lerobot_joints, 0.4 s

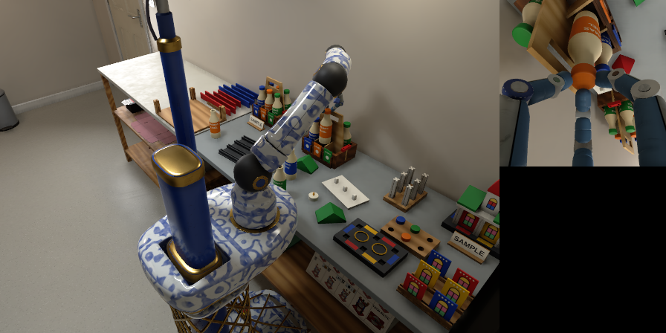R joints 14 46 56 76 -37 62 -77, 617 212 243, 18 19 -96, -48 87 9, 18, tips 0 -21 146, 19 11 146, -6 4 142. Torso joints 593. Base. Camera -424 -647 947, 47 64 -60, 79 -61 -4
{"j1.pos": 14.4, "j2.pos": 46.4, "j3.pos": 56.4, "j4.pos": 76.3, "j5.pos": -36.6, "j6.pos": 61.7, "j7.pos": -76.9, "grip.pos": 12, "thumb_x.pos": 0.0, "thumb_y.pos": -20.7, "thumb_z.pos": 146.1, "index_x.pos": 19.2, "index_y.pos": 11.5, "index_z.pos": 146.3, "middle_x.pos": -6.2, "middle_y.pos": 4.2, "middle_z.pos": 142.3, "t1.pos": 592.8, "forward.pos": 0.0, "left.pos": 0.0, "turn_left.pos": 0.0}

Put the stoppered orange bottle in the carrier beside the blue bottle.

{"j1.pos": 14.2, "j2.pos": 46.9, "j3.pos": 55.9, "j4.pos": 76.7, "j5.pos": -36.9, "j6.pos": 60.8, "j7.pos": -76.7, "grip.pos": 2, "thumb_x.pos": 2.0, "thumb_y.pos": 4.2, "thumb_z.pos": 131.3, "index_x.pos": -4.7, "index_y.pos": -14.6, "index_z.pos": 124.3, "middle_x.pos": -7.1, "middle_y.pos": 3.1, "middle_z.pos": 142.5, "t1.pos": 592.9, "forward.pos": 0.0, "left.pos": 0.1, "turn_left.pos": 0.0}
